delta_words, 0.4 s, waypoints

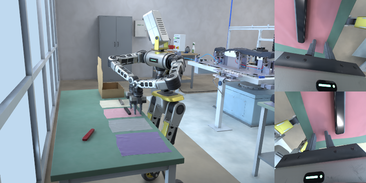R -21 564 1747, 0 100 0, -96 0 -26, 29. L 12 565 1625, 0 100 0, 96 0 27, 28. Base. Camera 580, 0 25 97, 100 -2 0

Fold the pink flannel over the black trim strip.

R down 2 L down 2 B500500500
